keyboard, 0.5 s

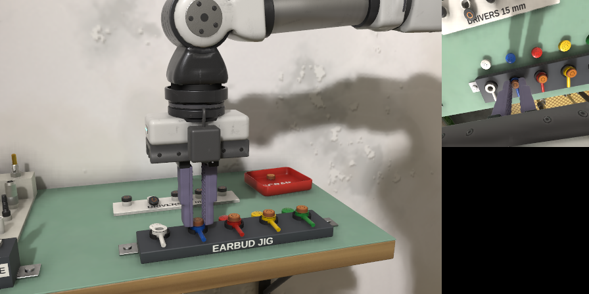R -28 204 461, -1 100 0, 96 1 27, 14. Camera 240, 0 25 97, 100 0 0

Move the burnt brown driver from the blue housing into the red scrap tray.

> d15 r20 w23 q1 x3
